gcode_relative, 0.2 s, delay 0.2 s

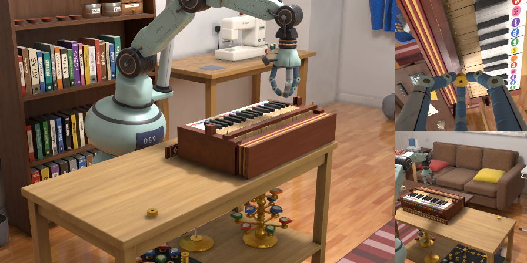R 573 126 194, 0 0 -100, -71 71 0, 20, tips 0 -18 146, 16 10 146, -15 9 146. Base. Camera 1544 -1339 602, -65 70 -30, 73 68 -1

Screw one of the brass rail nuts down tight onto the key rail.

G91 G1 X5.5 Y55.3 Z-0.6 A0.1 B0.0 C19.8 S4.9
M100 (index) -0.1 -1.1 -0.1
